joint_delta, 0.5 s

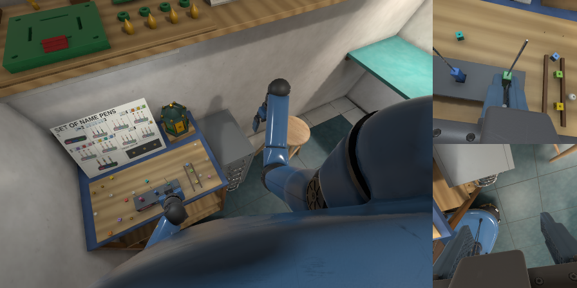R joints 26 18 97 0 -115 -26, 485 -415 226, 0 0 -100, 0 -100 0, 94. L joints -42 -21 104 -39 -56 62, 400 87 100, 71 7 -70, 10 -100 0, 10. Torso joints 768. Base. Camera 93 -24 927, 47 -18 -87, -35 -94 0

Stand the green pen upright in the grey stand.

L504505472492520513497 B500500500
